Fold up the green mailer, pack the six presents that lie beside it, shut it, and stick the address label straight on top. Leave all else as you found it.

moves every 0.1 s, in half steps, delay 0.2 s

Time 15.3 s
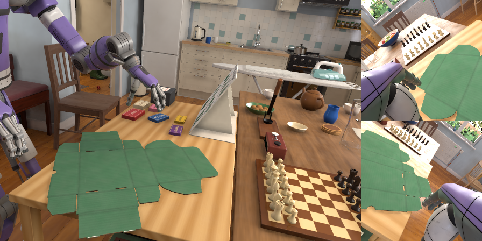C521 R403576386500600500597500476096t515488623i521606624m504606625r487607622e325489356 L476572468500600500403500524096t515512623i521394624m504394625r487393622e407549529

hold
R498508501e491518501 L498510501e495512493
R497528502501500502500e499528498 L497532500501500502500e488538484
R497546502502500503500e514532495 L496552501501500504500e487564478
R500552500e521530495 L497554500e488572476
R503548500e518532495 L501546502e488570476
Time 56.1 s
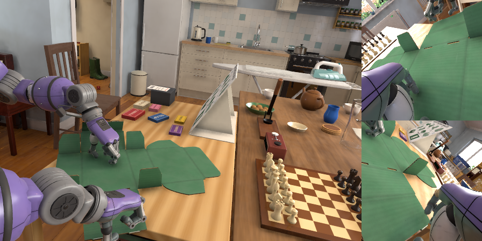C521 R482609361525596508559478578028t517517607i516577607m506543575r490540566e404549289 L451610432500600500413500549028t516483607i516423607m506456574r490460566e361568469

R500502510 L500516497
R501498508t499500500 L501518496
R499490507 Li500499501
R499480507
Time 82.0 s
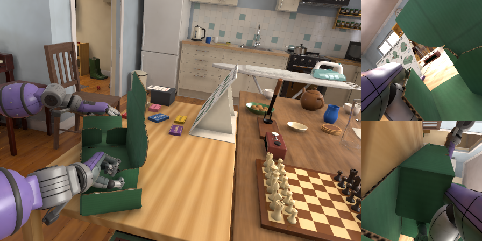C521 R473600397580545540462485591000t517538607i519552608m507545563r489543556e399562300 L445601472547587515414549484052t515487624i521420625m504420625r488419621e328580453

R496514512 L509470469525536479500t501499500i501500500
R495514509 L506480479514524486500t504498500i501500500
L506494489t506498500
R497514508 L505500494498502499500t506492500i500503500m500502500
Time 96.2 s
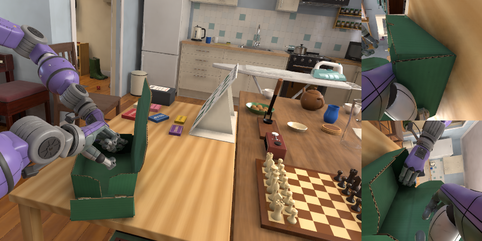C521 R468580393567568528486474596012t517527607i517565608m507544574r490540565e399560296 L460602445576561524476492597004t513463623i520445622m504445623r488444622e367533495

R497494452512530553500
R499500453510530552500
R500502452509530553500
R501502457510530552500
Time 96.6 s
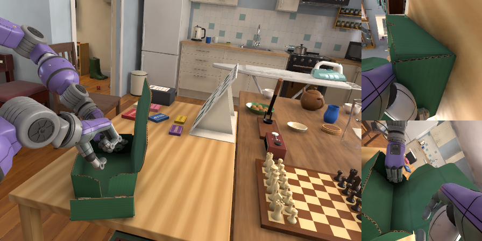C521 R466577382543588522519468593010t517529607i517565608m507543574r490540566e397558293 L460602445576561524476492597004t513463623i520445622m504445623r488444622e367533495

R503500467508526542500
R504500482504514524500
R502500494501504508500
hold
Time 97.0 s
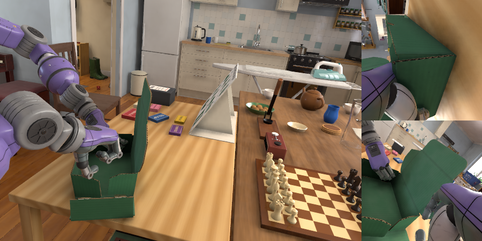C521 R465578373514597522549474583010t517529607i517565608m507543574r490540566e398556291 L460602445576561524476492597004t513463623i520445622m504445623r488444622e367533495

hold
L502504491500508497500t506474488i500509496
L504498488497516498500t505478491i500506497m500505497
L503500492491522495500t504482494i500505499m500505498
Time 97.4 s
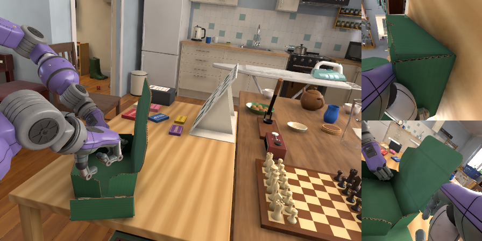C521 R465578372510597522552476582010t517529607i517565608m507543574r490540566e398555291 L460602445576561524476492597004t513463623i520445622m504445623r488444622e367533495

L500506500485524490500t504485495i500503499m500504498
L496510505486520492500t503487495r500503499
L496514505492512494500t503488496i500503499r500502499
L498518499501500496500t502490497m501503499
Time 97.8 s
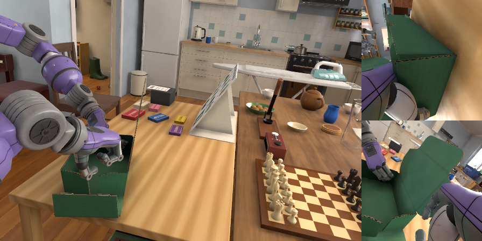C521 R465578372511597522552476582010t517529607i517565608m507543574r490540566e398555291 L461602443579560510489498599004t514463623i520444623m504444624r488443622e368531496

L500520497507490495500i500503499
L500524497512484494500t502487496i500503500m500502500r500501500
L501526498513484493500i500502500r500501500
L502518501508488496500t503488496
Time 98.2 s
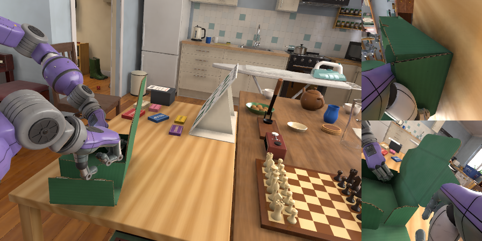C521 R465578372511597522552476582010t517529607i517565608m507543574r490540566e398555291 L461602443580560509490499600005t514464623i521443623m504444623r488445621e368532495

L502512504503494500500
hold
L503510502t504489496
hold
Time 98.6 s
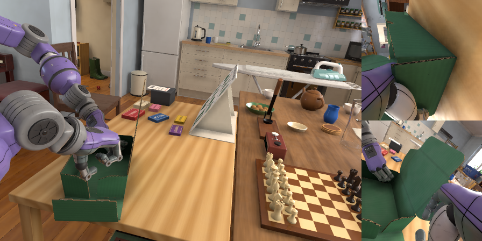C521 R465578372510597522552476582010t517529607i517565608m507543574r490540566e398555291 L461602443577561518483492598005t512463623i521443624m504443624r487443622e369531495

hold
hold
Rt500498504i499504506m499500505r500500501
Rt500487513i498516514m499504521r500498513
Rt499472517i500529516m498525543r498510539
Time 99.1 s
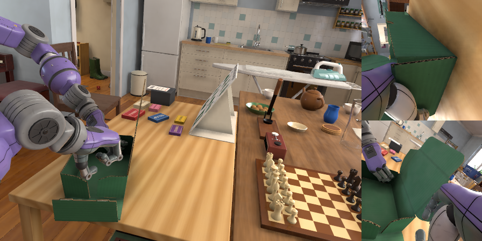C521 R465578372511597522552476582010t517529607i517565608m507543574r490540566e398555291 L461602443578560518483492598005t513463623i521443624m504443624r487443622e369532495

Rt501468512i502533508m497548543r497546553
Rt498474503i505521501m499556526r496564538
Ri505509498m500532508r499553513
Rt498494498m501518499r501524500
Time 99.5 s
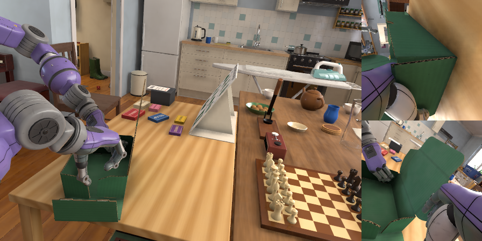C521 R465578372511597522552476582065t517502625i517597626m504568618r488552609e398555291 L461602443578560518483492598005t513463623i521443624m504443624r487443622e369532495

Rm500507499r501511498
Ri500501500r501507498
Rr500507498
hold
